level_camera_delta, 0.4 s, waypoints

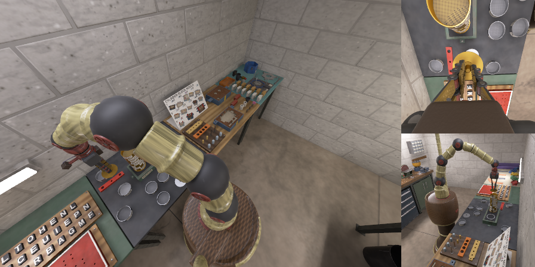R -497 681 294, 0 100 -1, 76 0 -65, 14. Base. Camera 960, 0 79 62, 100 -1 0

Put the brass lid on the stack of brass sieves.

R537455573500500499486 B500500500
